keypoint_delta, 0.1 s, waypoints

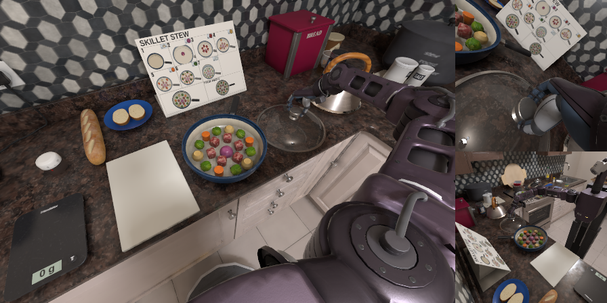R 262 453 554, 0 100 0, -63 0 77, 38, tips 13 13 104, 20 64 105, 5 63 105, -8 34 54, -18 33 48. Base. Camera 535, 0 79 62, 100 0 0

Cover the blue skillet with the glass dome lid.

R499484500491501513510501489t504537487i498479495m500481494r500500497l501500498 B500500500
